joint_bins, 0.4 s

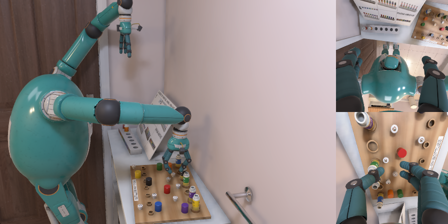R joints 82 87 -83 87 -76 81 24, 442 -461 109, -7 2 -100, -99 14 7, 33, tips 0 -25 145, 12 25 147, -12 25 147. L joints 148 37 -84 62 -42 114 -24, 340 -4 528, 0 0 -100, 0 -100 0, 126, tips 0 75 145, 12 -74 147, -12 -74 147. Torso joints 487. Base. Camera 30 -1487 723, 32 89 -32, 94 -33 3

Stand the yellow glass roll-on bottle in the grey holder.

117 112 132 33 134 139 53 67 128 128 128 128 128 128 128 128 128 128 128 128 128 128 128 128 255 128 128 128 128 128 128 128 128 128 128 128 128 128
